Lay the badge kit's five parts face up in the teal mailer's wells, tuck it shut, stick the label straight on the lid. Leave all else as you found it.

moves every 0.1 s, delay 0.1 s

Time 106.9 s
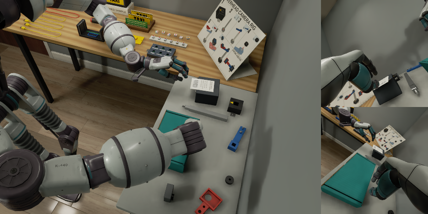C551 R525714381500600500537500593020t522538653i529578655m506578654e417641313 L526721479582555483446583512017t521461653i530423655m506423654e406685586

L510524500497500488500t500499500i500501500m500501500
L513521499497500487500t500498500i500501500
L515516498498501489500t500496499i500502499m500501500
L516511497498501493500t500501500i500501500m500501500
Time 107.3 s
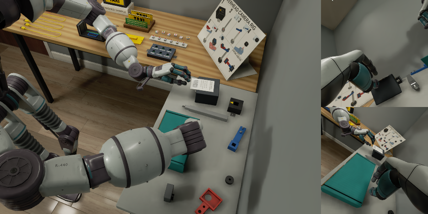C551 R525715381500600499537500593020t522538653i529578655m506578654e417641313 L531730478590540481461592508013t521458653i530424654m506424654e405696577

L516505497499500495500t500498500i500503500m500504500e510508486
L513504498499500496500t500499501i500502501
L508502499i500504500m500504500
Lt500497500i500504500m500505500
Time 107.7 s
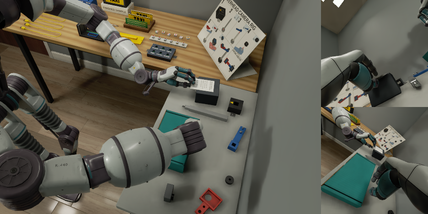C551 R525715381500600500537500593020t522538653i529578655m506578654e417641313 L537731477592534480467594507008t522456653i530427655m506428654e408699573

Lt500496500i500505500
Li500504500m500505500
Lt500497500i500505500m500505500
Lt500496500i500504500
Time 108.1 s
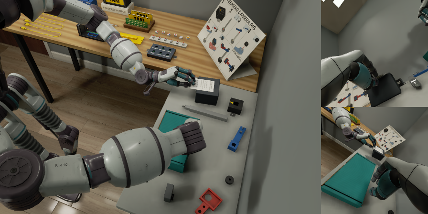C551 R525714381500600500537500593020t522538653i529578655m506578654e417641313 L537731477592534480467594507001t522454653i530432655m506433655e408699573

Li500501500m500499500
Lt500497499i500501499m500501499
Lt501494497i500503498m500502498
Lt501492497i500506498m500505498
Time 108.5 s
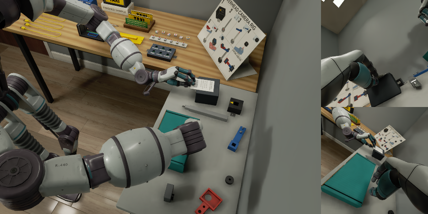C551 R525715381500600500537500593020t522538653i529578655m506578654e417641313 L537731477592534480467594507000t522452653i530433654m506433655e408699573

Li500506498m500504498
L496498501
L492495501
L486492502
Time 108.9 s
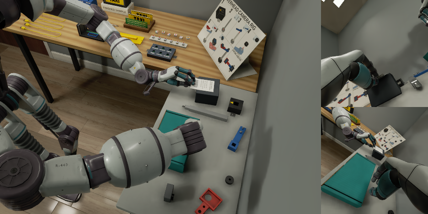C551 R525715381500600500537500593020t522538653i529578655m506578654e417641313 L536730477592534480467594507000t522451653i530434654m506434654e408699573

R499499500 L481488504i500506498m500504499
L482480504t500493498
L485474503
L488466501e498483516
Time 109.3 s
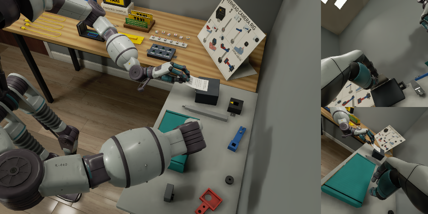C551 R525714381500600500537500593020t522538653i529578655m506578654e417641313 L528722479592534480467594507000t522451653i530435654m505435654e404694580

L490462498e501482515
L489468483501501500500e503494504
L487480466501502499500e505508491
L486493454501503499500
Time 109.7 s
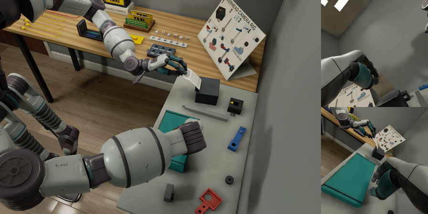C551 R525715381500600499537500593020t522538653i529578655m506578654e417641313 L523709472592534479467594508000t522451653i530435654m505435654e405691582

L487499449501504499500
L487502448501504500500e507525472
L486502448501504500500e508523471
L485501448501504499500e508523470
